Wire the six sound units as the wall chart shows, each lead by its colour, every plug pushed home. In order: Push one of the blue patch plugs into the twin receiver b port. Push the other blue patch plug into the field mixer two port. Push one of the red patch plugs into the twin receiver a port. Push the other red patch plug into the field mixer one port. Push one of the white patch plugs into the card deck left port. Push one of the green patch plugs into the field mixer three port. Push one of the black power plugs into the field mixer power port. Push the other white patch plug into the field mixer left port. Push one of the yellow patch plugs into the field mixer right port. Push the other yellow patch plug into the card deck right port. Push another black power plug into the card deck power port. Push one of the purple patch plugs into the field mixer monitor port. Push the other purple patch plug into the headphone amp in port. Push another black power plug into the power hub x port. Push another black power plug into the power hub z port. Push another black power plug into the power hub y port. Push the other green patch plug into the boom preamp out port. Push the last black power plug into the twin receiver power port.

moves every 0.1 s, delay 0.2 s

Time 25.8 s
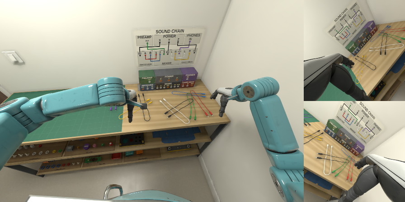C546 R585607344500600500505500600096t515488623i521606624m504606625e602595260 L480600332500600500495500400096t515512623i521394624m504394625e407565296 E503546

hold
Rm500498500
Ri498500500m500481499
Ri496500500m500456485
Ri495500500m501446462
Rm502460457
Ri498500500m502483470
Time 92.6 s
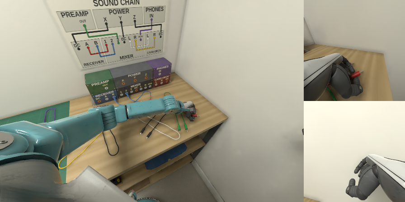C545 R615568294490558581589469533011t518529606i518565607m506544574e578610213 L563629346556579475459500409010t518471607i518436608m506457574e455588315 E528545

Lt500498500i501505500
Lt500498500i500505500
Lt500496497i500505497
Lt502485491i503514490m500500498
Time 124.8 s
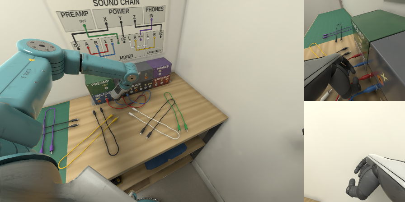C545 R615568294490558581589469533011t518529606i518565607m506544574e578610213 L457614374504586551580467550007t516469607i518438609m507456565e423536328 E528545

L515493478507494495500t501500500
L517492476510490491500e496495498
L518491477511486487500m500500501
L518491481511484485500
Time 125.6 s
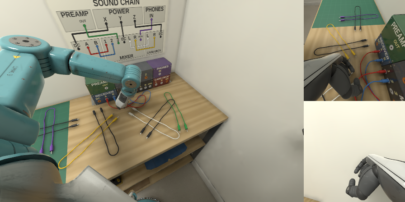C545 R615568294490558581589469533011t518529606i518565607m506544574e578610213 L470606357506571570554439558012t517472607i517434608m506456574e419534326 E528545

L512495493505482483500
L512495494504482483500
L511496495503482483500
L510496496502482483500
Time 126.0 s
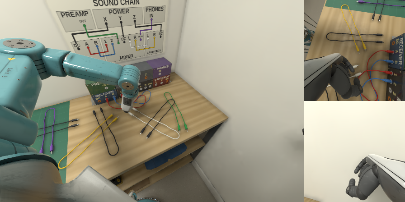C545 R615568294490558581589469533011t518529606i518565607m506544574e578610213 L475604353503562578521423561012t517472607i517434608m506456574e416535325 E528545

L510496496501482483500
L510496497500481484500
L510496497499481484500e494500497
L509497498498481483500e493500496
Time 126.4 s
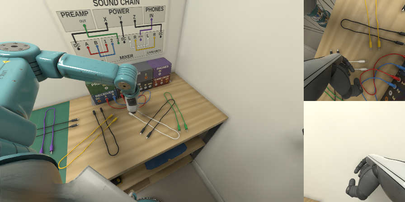C545 R615568294490558581589469533011t518529606i518565607m506544574e578610213 L480602351496560580484421559012t517472607i517434608m506456574e413537323 E528545

L508497498498481483500
L508497499497482484500
L508497499496482484500
L507497499496481484500
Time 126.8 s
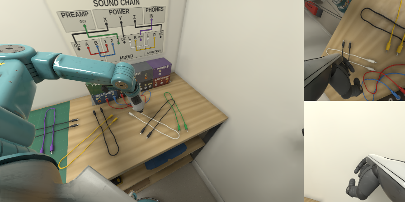C545 R615568294490558581589469533011t518529606i518565607m506544574e578610213 L483601350489563577453429552012t517472607i517434608m506456574e410538322 E528545

L507497499496481484500
L507498500495481485500
L507498500494481485500
L506498500494481485500
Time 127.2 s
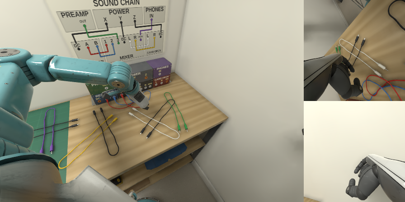C545 R615568294490558581589469533011t518529606i518565607m506544574e578610213 L487600349484571568422448536012t517472607i517434608m506456574e408539320 E528545

L506497501494482485500
L506498501494482484500
L506498501494481484500
L506498500493481485500
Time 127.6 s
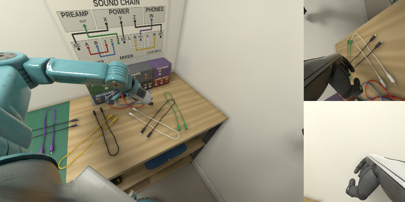C545 R615568294490558581589469533011t518529606i518565607m506544574e578610213 L489599349483581557406470515012t517472607i517434608m506456574e405541319 E528545

L506498501493481485500
L505499501493481485500
L505499501493482485500e496501497
L505499501492482485500
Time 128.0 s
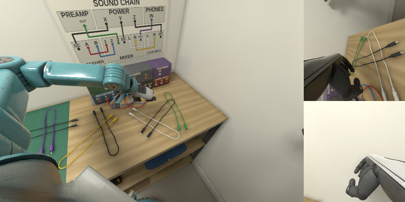C545 R615568294490558581589469533011t518529606i518565607m506544574e578610213 L492598349489589544401493489012t517472607i517434608m506456574e403543317 E528545

L505498502492481485500
L505499502493481485500
L505499502493481485500
L505499502492481485500
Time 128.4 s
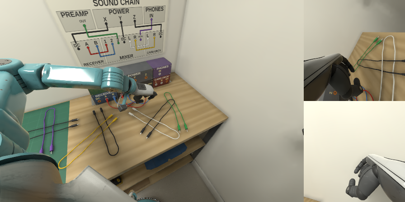C545 R615568294490558581589469533011t518529606i518565607m506544574e578610213 L494598349497595532407509465012t517472607i517434608m506456574e401544316 E528545

L504500502492481485500
L504500503493481485500
L504500503494481485500
L505499503494481485500
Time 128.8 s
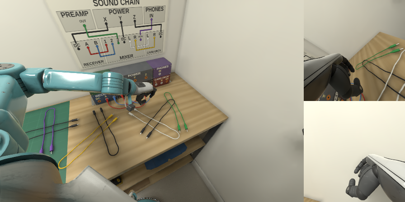C545 R615568294490558581589469533011t518529606i518565607m506544574e578610213 L497598349511597523425523438012t517472607i517434608m506456574e401547315 E528545

L504500504493481485500
L503501504494481485500
L503500504494482485500
L503500504495484487500
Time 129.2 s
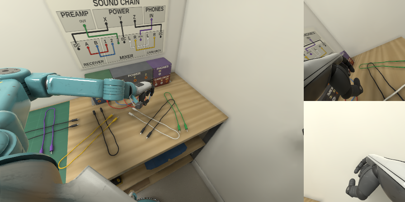C545 R615568294490558581589469533011t518529606i518565607m506544574e578610213 L500597350529594518455530416012t517472607i517434608m506456574e402551315 E528545

L502501505497487490500
L501502507499493494500e503501502
L499502510500497498500
L499502508
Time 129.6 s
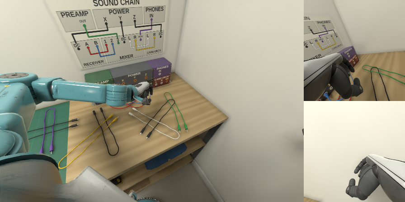C545 R615568294490558581589469533011t518529606i518565607m506544574e578610213 L501597352542589519482529406012t517472607i517434608m506456574e404554316 E528545

L499502504
hold
hold
hold
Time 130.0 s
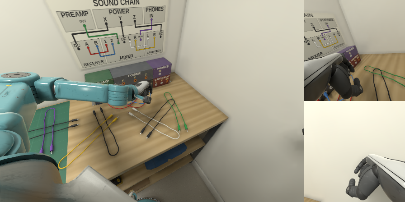C545 R615568294490558581589469533011t518529606i518565607m506544574e578610213 L501598356543588521485529406012t517472607i517434608m506456574e404554316 E528545

Le499502499
Le499511496
Le499517494
Le499518494
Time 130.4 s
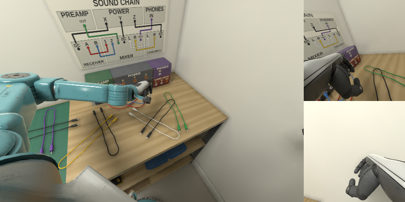C545 R615568294490558581589469533011t518529606i518565607m506544574e578610213 L501598356543588521485529406012t517472607i517434608m506456574e404554316 E528545

Le501518494
Le500520492
Le501521491
L500500500500500500500e502522491
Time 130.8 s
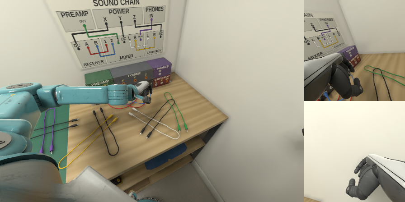C545 R615568294490558581589469533011t518529606i518565607m506544574e578610213 L501598356543588520485529405012t517472607i517434608m506456574e404562314 E528545

Le503524490
Le505526489
Le507527488
Le508528487
